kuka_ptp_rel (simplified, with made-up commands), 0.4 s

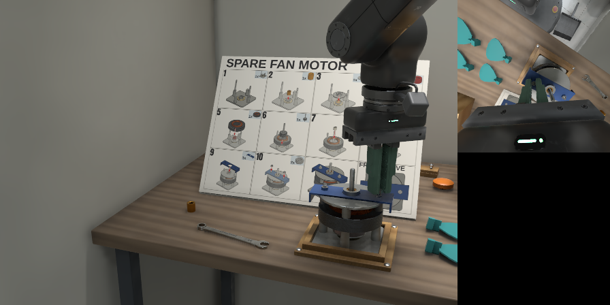R joints -53 17 114 0 50 -162, 305 214 106, 0 0 -100, -57 82 0, 9. Torso joints 435. Base. Camera -423 157 383, 88 37 -30, 38 -92 -2

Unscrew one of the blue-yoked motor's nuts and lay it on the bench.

PTP_REL {A1 0.22, A2 -0.66, A3 -0.44, A4 0.00, A5 1.09, A6 -0.22}
GRIP(0.0)
